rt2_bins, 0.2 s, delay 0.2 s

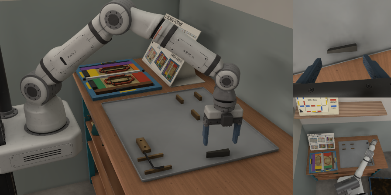R 557 -399 74, -1 1 -100, 96 -26 -1, 88. Base. Camera -35 -1199 692, 35 83 -43, 92 -39 -1

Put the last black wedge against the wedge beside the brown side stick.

0 128 128 115 128 128 128 50 128 128 128
